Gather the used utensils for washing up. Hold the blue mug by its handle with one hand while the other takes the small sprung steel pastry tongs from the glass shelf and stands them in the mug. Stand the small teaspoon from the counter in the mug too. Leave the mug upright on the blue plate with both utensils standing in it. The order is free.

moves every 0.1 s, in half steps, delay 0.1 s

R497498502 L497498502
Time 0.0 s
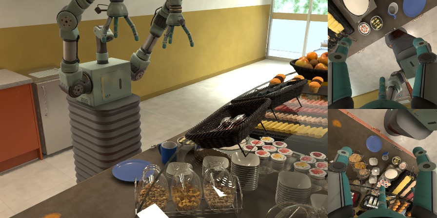C521 R448550615500600500569500573142t500418647i571541647m429541647e391530631 L513564657500600500431500427142t500582647i571459647m429459647e498539717

R497492502e506496498 L497492502
R497478502e506482498 L497478502e501482494
R497458502e507464500 L497458502e500464493
R497440502e512446516 L497440502e496448491
R497430502e519436533 L497430502e492440489
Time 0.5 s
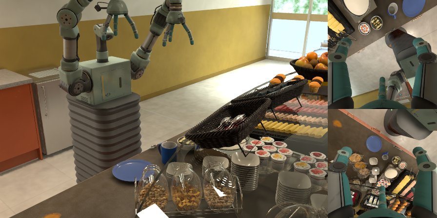C521 R448545615500600500569500573142t500418647i571541647m429541647e391525632 L513559657500600500432500427142t500582647i571459647m429459647e498534717

R497432502e517436527 L497432502e495440489
R500440503e507442500 L500442503e503444493
R498456501e495456462 L500458503e516454501
hold
hold
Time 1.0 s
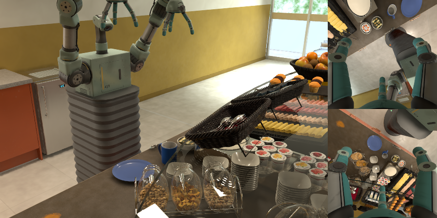C521 R448534615500600500569500573142t500418647i571541647m429541647e392514632 L513548657500600500432500427142t500582647i571459647m429459647e498523717

hold
R497500502
hold
hold
R499508506499490498500t500502500i498499500m502499500 L505504504497496500500t500497500i498501500m502501500
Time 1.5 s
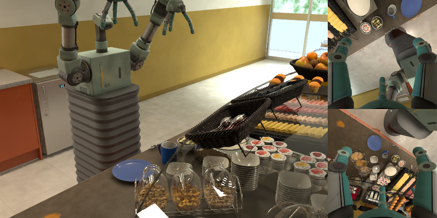C521 R448534615500600500569500573142t500418647i571541647m429541647e391514631 L513548657500600500431500427142t500582647i571459647m429459647e498523717

R502522506497476500500t500511500i491495500m509495500 L520512500493492497500t500489500i490506500m510506500
R507544507496452498500t500512500i490494500m510494500 L542524497486486498500t500488500i490506500m510506500
R514564509495432496500t500510500i491495500m509495500 L561534496480480497500t500490500i490506500m510505500
R518578514493416493500t500507499i491495499m509495499 L576542497475476496500t500493500i491505500m509505500
R520586518491408494500t500506500i491495500m509495500 L585546498474472494500t500494500i490506500m510506500
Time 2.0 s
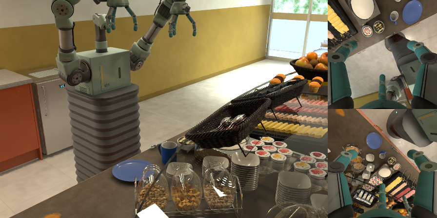C521 R450543616502600497542502591119t500432647i558534647m442534647e387517620 L522553656502600491439494421119t500568647i558467647m442466647e508528722

R518588519488404494500t500505500i491495500m509495500 L588548498472472495500t500495500i490505500m509506500
R517590520488404497500t500506500i490494500m510494500 L586548500470472497500t500494500i491505500m509506500
R516590518488402497500t500507500i490494500m510494500 L586550500472472498500t500493500i490506500m510506500
R517592517486402498500t500508500i490494500m510494500 L586550497470472499500t500492500i490506500m510505500
R518592514486402498500t500508500i490494500m510494500 L588550496470472499500t500492500i490506500m510505500
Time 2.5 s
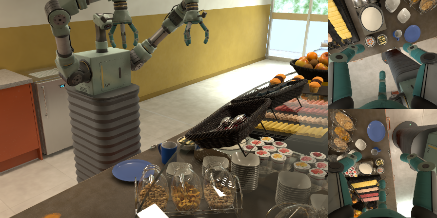C521 R455562619508599492477510597090t500442647i544525647m456525647e385525606 L540564655507596473455479413089t500558647i543475647m457475647e522540731

R518592514486404501500t500508500i490494500m510494500e518536453 L588550496468472501500t500492500i490506500m510506500
R518592514484404502500t500508500i490494500m510494500e520534459 L586550497470472502500t500492500i496503500m504503500
R516592515482404503500t500508500i489494500m511494500 L586550497471472504500t500492500i496503500m505503500
R516592515480404502500t500511500i489494500m511494500 L586550497471474504500t500489500
R516592515479404505500t500512500i495497500m505497500 L586550497469474505500t500497500i494503499m506503499
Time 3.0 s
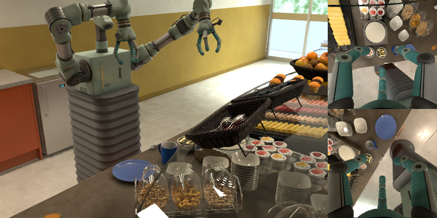C521 R459581621513598487422518559058t500455647i529517647m471517647e388531597 L558574653512589456472460412067t500545647i535480647m466480647e532554739

R518592514479404505500t500512500i495497500m505497500 L585550495467476506500t500490498i484508496m515509496
R518592514477404506500t500512500 L585550495467476506500t500497499i498501499m502501499
R518592514477406506500t500503499i494496498m506496498 L587550494467476506500t500497500i504498501m496498501
R518592514476406508500t500509497i486492494m514492494 L588550496469476508500
R515592514474406509500t500502499i498499499m502499499 L588550496467476509500
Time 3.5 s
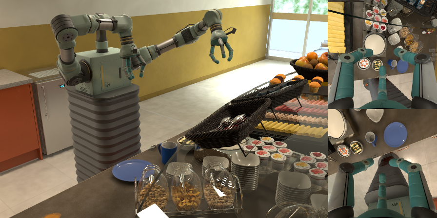C521 R464600624519597482402518495036t500469646i520511645m480511645e396538592 L576585651517578440489441420058t500539646i531482647m468482647e539568744

R517592513473406510500t500508498i494497498m506497498 L585550495468478511500
R515592514471406511500t500500502i508505503m492505503 L581548489467480512500
R518592514471408511500e556524499 L576544479467480512500
R518592514469408512500 L564532459467480512500
R517592513469408512500 L551522441468482511500
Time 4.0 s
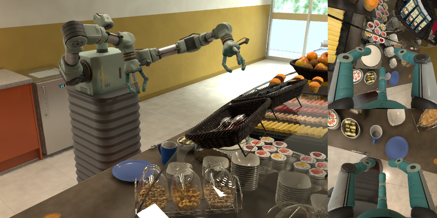C521 R468619626524594477425504434038t500472647i523514646m477514646e407543591 L594594648521565427506424435060t500539647i533481647m467481647e543581745

R515592514469408515500 L536512420473484510500
R515592514467408516500 L528506408477488509500
R515592514466410517500 L524504404485492506500
R517592513465410516500 L523502409
R518592514463410517500 L518500426
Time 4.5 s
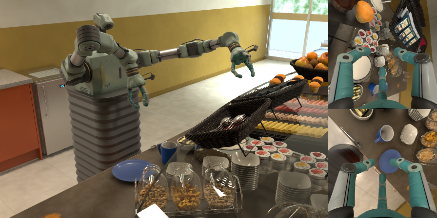C521 R472637629529592473479478405040t500472647i524514646m476514646e421548595 L601596630523555420515416447060t500539647i533481647m467481647e544585729

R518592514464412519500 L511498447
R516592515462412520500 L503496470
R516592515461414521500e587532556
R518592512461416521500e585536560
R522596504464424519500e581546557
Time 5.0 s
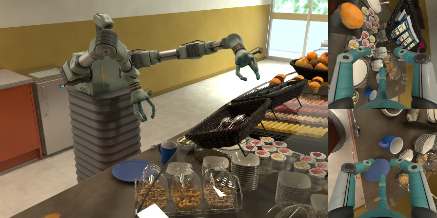C521 R476655631534589469535457416040t500472647i524514646m476514646e435553602 L603596623523554419515416448060t500539647i533481647m467481647e543584721

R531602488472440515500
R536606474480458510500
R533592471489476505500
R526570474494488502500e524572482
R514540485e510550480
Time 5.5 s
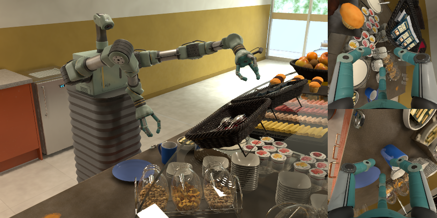C521 R484676628537587467565450443040t500472647i524514646m476514646e450567609 L603596623523554419515416448060t500539647i533481647m467481647e543584720

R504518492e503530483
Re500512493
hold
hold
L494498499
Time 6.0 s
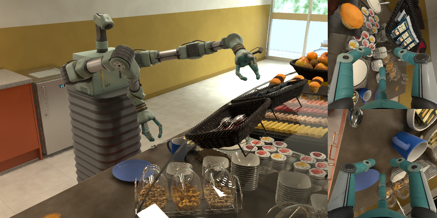C521 R485678627538586467565450443040t500472647i524514646m476514646e451571607 L603596623523554419515416448060t500539647i533481647m467481647e543584720

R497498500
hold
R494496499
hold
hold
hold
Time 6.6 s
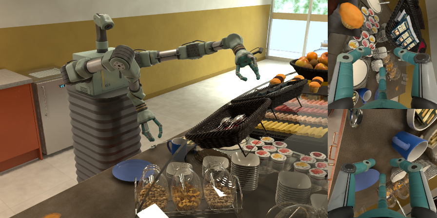C521 R485678627538586467565450443040t500472647i524514646m476514646e450570607 L603596623523554419515416448060t500539647i533481647m467481647e543584720

hold
R512502513498498497500t500501500i499499500m501499500
R530506525495494494500
R544508537493492490500e531530529
R549510541493490490500e529542523
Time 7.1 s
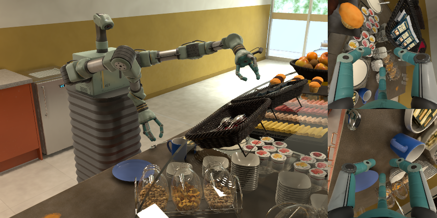C521 R488679629541585466565447446038t500473647i523513646m477513646e453572610 L603596623523554419515416448060t500539647i533481647m467481647e543584720

R549510541493490490500e525550514
R546510536493490490500e520552508
R533506525e515540507
Re506524498
R504498505
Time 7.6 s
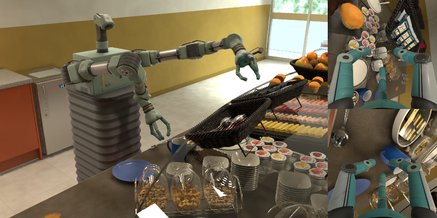C521 R497681636547581465565441452038t500473647i523513646m477513646e457580613 L603596623523554419515416448060t500539647i533481647m467481647e543584720

hold
hold
hold
R499502498
R504508495t500501500
R509518491499502498500i499500500m501500500
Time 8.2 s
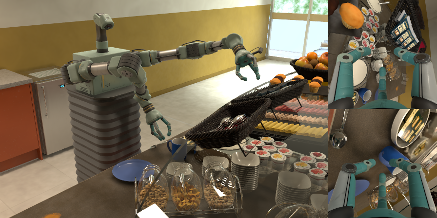C521 R498682636547581465565441452038t500473647i523513646m477513646e457581612 L603596623523554419515416448060t500539647i533481647m467481647e543584720

R513524488
R516528488
R516528488t500501500
R513526488t500504499i496497499m504497499
R510522490t500501500i501500500m499500500
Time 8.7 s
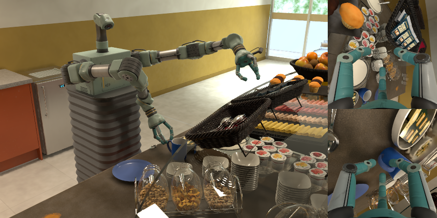C521 R501687633547580464564441451035t500475647i522513646m478513646e458586612 L603596623523554419515416448060t500539647i533481647m467481647e543584720

R507516493i500500501m500500501
R504510495
Rt500499500
R499500498
hold
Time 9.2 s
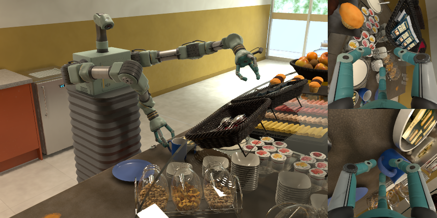C521 R503690632547580464564441451035t500475647i522513647m478513647e458588612 L603596623523554419515416448060t500539647i533481647m467481647e543584720

Rt500504500i495497499m505497499
Rt500505500
Rt500505500i495497500m505497500
Rt500505500i496497500m504497500
Rt500505500i496498500m504498500
Rt500505500i495497500m505497500
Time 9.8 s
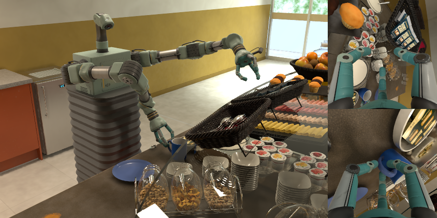C521 R503690632547580464564441451021t500482647i516509647m484509647e458588612 L603596623523554419515416448060t500539647i533481647m467481647e543584720

Rt500501500i495497500m505497500
Rt500499500i495497500m505497500
Ri495497500m505497500
Ri495497500m505497500
Rt500502499i498499499m502499499
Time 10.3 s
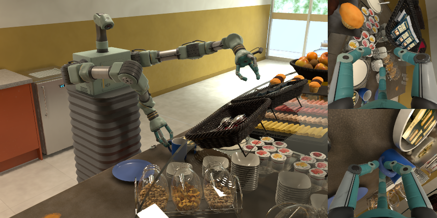C521 R503690632547580464564441451012t500482647i510506647m490506647e458588612 L603596623523554419515416448060t500539647i533481647m467481647e543584720

Rt500511495i488493492m512493492
Rt500519491i479488484m521488484
Rt500524486i473484477m527484477
Rt500522487
Rt500521488i475484479m525484479
